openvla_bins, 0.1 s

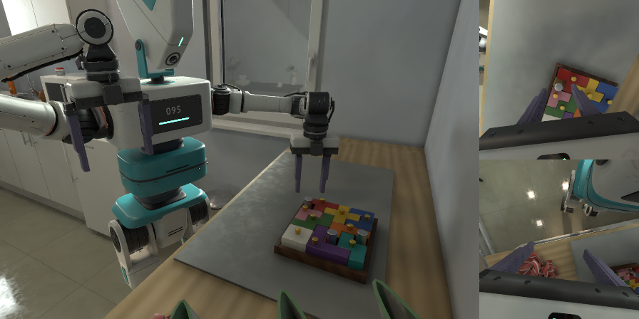R -268 -7 635, 1 92 38, 76 -26 60, 128. L 214 86 874, 1 93 38, 100 1 -4, 63. Base. Camera 537, -1 -92 -38

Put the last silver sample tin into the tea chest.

128 128 128 128 128 128 255 128 116 123 128 128 128 127 128 128 128
